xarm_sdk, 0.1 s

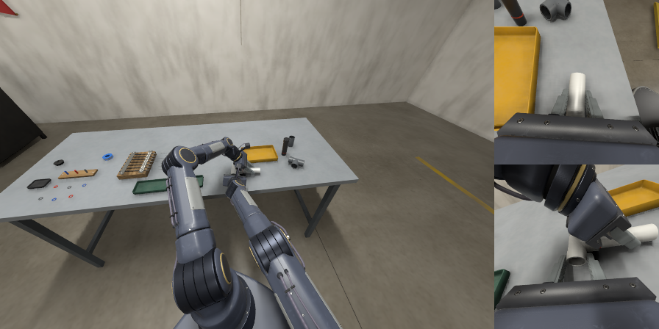R 497 491 25, 62 61 -50, 62 -77 -17, 39. L 595 436 24, 38 -52 -76, -80 -59 0, 31. Camera 39 54 685, 59 44 -68, 60 -80 0
right.set_servo_cartesian([497.2, 491.5, 25.1, -161.5, -58.5, 22.9])
right.set_gripper_position(305)
left.set_servo_cartesian([595.0, 436.5, 23.9, 179.9, -40.1, -53.5])
left.set_gripper_position(238)

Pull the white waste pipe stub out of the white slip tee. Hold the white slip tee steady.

right.set_servo_cartesian([488.1, 499.5, 26.9, -159.4, -58.4, 23.9])
right.set_gripper_position(227)
left.set_servo_cartesian([607.5, 417.6, 24.3, 179.8, -42.1, -54.0])
left.set_gripper_position(0)
